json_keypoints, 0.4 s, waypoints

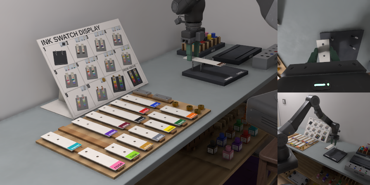R 650 -22 92, 0 0 -100, 31 -95 0, 39. Base. Camera -626 911 566, 82 -43 -37, -48 -88 -4
{"arm": {"points": [649.4, -22.2, 212.2, 640.6, 6.3, 92.3, 658.5, -49.6, 92.1]}, "base": [0.0, 0.0, 0.000]}

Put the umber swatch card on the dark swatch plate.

{"arm": {"points": [662.0, -55.6, 195.3, 658.9, -46.5, 75.2, 664.8, -65.6, 75.3]}, "base": [0.0, -0.1, 0.000]}
